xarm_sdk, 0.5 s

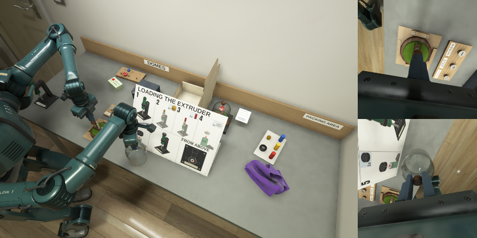R 543 -41 157, -2 1 -100, 0 -100 -1, 20. L 335 161 104, 0 -1 -100, 57 82 0, 0. Base. Camera 658 -515 939, 9 59 -80, 99 -14 0
right.set_servo_cartesian([543.1, -41.4, 157.0, -179.3, 1.0, 0.0])
right.set_gripper_position(155)
left.set_servo_cartesian([335.4, 160.6, 103.6, -179.8, 0.3, 145.4])
left.set_gripper_position(0)
base.move(0.0, 0.0, 0.0)

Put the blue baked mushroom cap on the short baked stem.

right.set_servo_cartesian([542.9, -41.5, 156.9, -179.3, 1.1, 0.0])
right.set_gripper_position(0)
left.set_servo_cartesian([351.6, 203.9, 126.3, -180.0, -0.3, 139.0])
left.set_gripper_position(224)
base.move(0.0, 0.2, 0.0)
